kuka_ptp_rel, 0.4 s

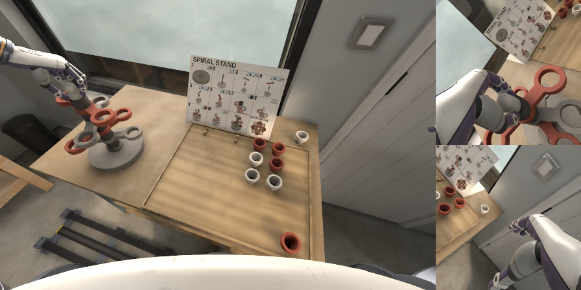R joints -49 68 96 130 96 -99 19, 303 -450 349, 0 0 -100, 100 0 0, 96, tips 15 -12 123, 21 106 124, 4 106 125, -13 107 122, -28 104 102. L joints 70 69 -45 80 103 -85 -39, 557 438 294, 2 -2 -100, -66 75 -2, 28, tips 16 -26 124, 24 -68 125, 6 -69 125, -9 -40 58, -21 -40 53. Torso joints 689. Base. Head 0 52. Camera 125 0 594, 62 0 -79, 0 -100 0

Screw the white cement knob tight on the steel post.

R: PTP_REL {A1 0.10, A2 -0.11, A3 0.19, A4 0.14, A5 0.14, A6 -0.17, A7 0.03}
L: PTP_REL {A1 4.37, A2 -7.30, A3 -0.05, A4 -12.06, A5 1.89, A6 -14.42, A7 -21.44}
L: GRIP(12.9)
L: SET_thumb({thumb_x -1.1, thumb_y 1.9, thumb_z 0.9})
L: SET_index({index_x 0.8, index_y -1.7, index_z 0.2})
L: SET_ring({ring_x -0.9, ring_y -0.9, ring_z -0.3})
L: SET_little({little_x -0.3, little_y -0.3, little_z -1.3})
